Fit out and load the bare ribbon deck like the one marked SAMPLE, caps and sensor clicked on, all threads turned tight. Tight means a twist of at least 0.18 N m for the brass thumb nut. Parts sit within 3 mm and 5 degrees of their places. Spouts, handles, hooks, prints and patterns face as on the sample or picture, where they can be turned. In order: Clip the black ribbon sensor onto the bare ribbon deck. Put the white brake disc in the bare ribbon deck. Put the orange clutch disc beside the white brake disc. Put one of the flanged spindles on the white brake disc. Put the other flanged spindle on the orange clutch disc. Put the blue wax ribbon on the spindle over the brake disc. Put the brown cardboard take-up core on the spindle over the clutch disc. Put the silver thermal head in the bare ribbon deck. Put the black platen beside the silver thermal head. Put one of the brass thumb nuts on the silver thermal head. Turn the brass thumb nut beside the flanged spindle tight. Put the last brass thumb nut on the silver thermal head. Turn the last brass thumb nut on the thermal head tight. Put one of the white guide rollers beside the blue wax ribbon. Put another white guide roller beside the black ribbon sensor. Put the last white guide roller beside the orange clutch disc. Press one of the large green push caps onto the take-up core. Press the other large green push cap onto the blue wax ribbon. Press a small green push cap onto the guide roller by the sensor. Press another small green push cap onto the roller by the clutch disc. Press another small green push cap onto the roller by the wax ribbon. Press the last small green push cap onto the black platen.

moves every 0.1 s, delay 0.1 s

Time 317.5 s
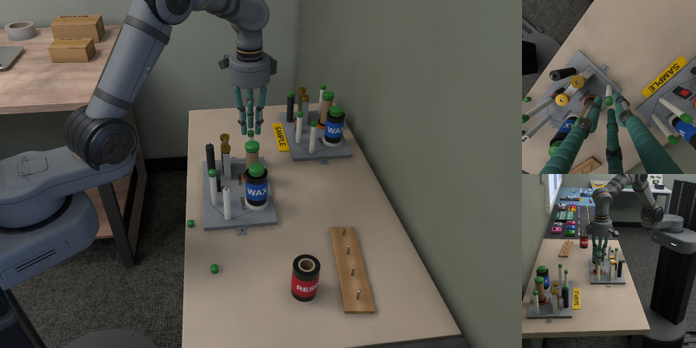C538 R493644486500600500497500600027e455550446

R485476475500505500504
R478487462500506500500e482479465
R474496454499506501500
R472499451499506501500
R471500452500506501500
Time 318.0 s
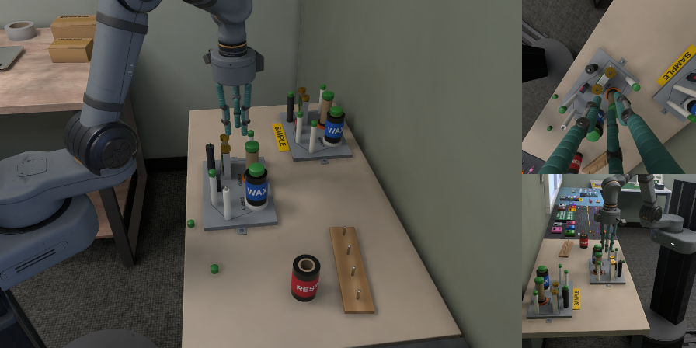C538 R482637467500600500507500600031e444540429

R471501451500506501500
R472501450499506501500
R472502451499507501500
R472507453499507501500
R473516455499507501500
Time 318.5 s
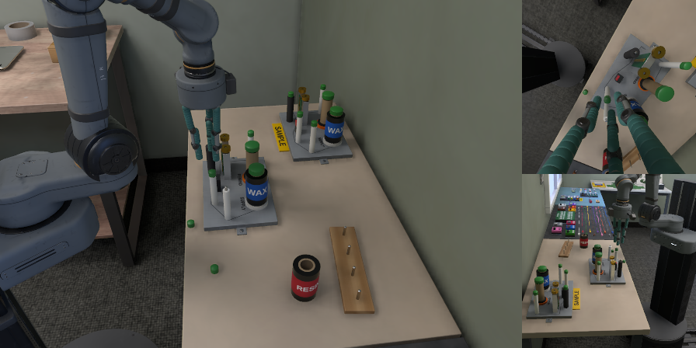C538 R466639441500600501519499598031e428535407

R479521464499506501500e490500478
R488519479499504501500e503500487
R495516489499502501500e516500490
R496516493499502501500e521500489
R495516493e518501491
